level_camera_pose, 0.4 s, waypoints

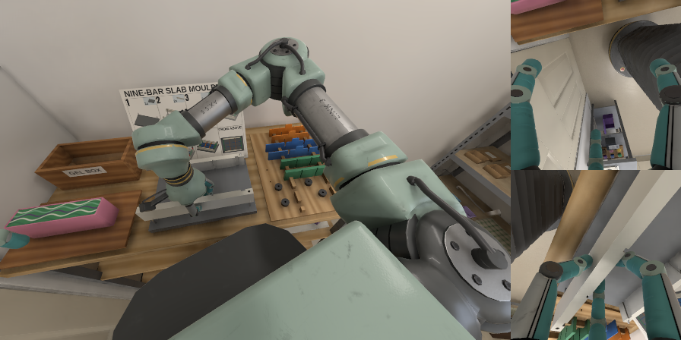R -164 439 240, -2 99 10, -20 -10 98, 31, tips 0 -13 147, 21 18 148, -22 18 148. L -402 243 35, 0 100 0, 88 0 47, 142, tips 0 82 147, 71 -41 147, -71 -41 147. Base. Head -28 50. Camera 542, 0 77 64, 100 0 0
R459610310498599510480490598031t500500500i500500500m500500500 L399561259500600500588500547142t500500500i500500500m500500500 B500500500 E500500

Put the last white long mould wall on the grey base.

R459617310498599510480490598015t500509496i498494499m501493498
